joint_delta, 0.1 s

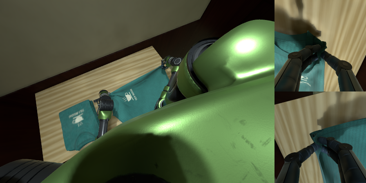R joints 56 -2 108 46 -69 126, 423 -535 120, 32 -2 -95, -95 7 -32, 0, tips 0 -8 144, 12 4 146, -12 5 146. L joints -37 -19 123 -34 -56 -141, 424 57 120, 31 -2 -95, 95 -7 32, 0, tips 0 4 146, 12 -7 148, -12 -9 147. Torso joints 685. Base. Camera 79 -31 865, 31 -19 -93, -52 -85 0

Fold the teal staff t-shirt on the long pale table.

R456533459448513538500t500526484i500480488m500479488 L544549456563489440500t500469480i500526486m500524487 B500500500
